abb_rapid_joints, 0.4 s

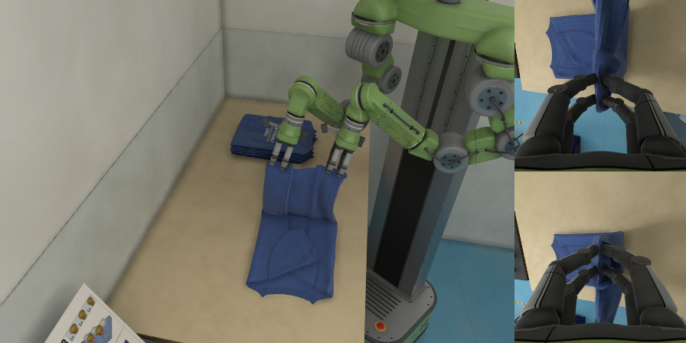R joints 3 -37 74 95 114 150 -104, 436 -232 272, 30 -8 -95, -77 -61 -20, 0, tips 19 -8 146, 18 8 146, -18 8 147, -18 -8 147. L joints -58 -39 87 76 110 143 -148, 327 -90 272, 31 -7 -95, -77 -61 -20, 2, tips 19 9 146, 18 -10 146, -18 -10 146, -18 9 145. Torso joints 777. Base. Camera 1266 576 1130, -53 -58 -61, -74 67 1
T_ROB_R: MoveAbsJ [3.1,-37.3,73.9,94.9,114.5,149.9,-103.6], vmax, fine, tool0;
T_ROB_R: g_MoveTo 0.1;
T_ROB_R: Set_thumb [18.8,-7.9,146.0];
T_ROB_R: Set_index [18.4,8.3,146.5];
T_ROB_R: Set_middle [-18.4,8.4,147.1];
T_ROB_R: Set_ring [-18.4,-8.0,146.9];
T_ROB_L: MoveAbsJ [-57.8,-38.6,87.0,76.1,109.9,143.2,-147.9], vmax, fine, tool0;
T_ROB_L: g_MoveTo 2.2;
T_ROB_L: Set_thumb [18.8,8.6,145.7];
T_ROB_L: Set_index [18.4,-9.7,146.1];
T_ROB_L: Set_middle [-18.4,-9.7,145.7];
T_ROB_L: Set_ring [-18.4,9.3,144.9];
Set_torso [777.3];
Set_base [0.0,0.0,0.0];

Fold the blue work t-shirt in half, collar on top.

T_ROB_R: MoveAbsJ [0.6,-29.3,69.7,87.5,118.0,146.5,-98.1], vmax, fine, tool0;
T_ROB_R: g_MoveTo 0.5;
T_ROB_R: Set_thumb [17.9,17.4,129.9];
T_ROB_R: Set_index [18.4,-30.2,120.5];
T_ROB_R: Set_middle [-18.4,-31.3,119.4];
T_ROB_R: Set_ring [-18.4,29.1,121.0];
T_ROB_L: MoveAbsJ [-50.9,-35.7,83.6,73.9,114.9,140.0,-151.0], vmax, fine, tool0;
T_ROB_L: g_MoveTo 0.0;
T_ROB_L: Set_thumb [18.4,-16.2,131.2];
T_ROB_L: Set_index [18.4,27.1,122.6];
T_ROB_L: Set_middle [-18.4,25.5,123.3];
T_ROB_L: Set_ring [-18.4,-23.5,124.1];
Set_torso [775.0];
Set_base [0.1,0.1,0.0];
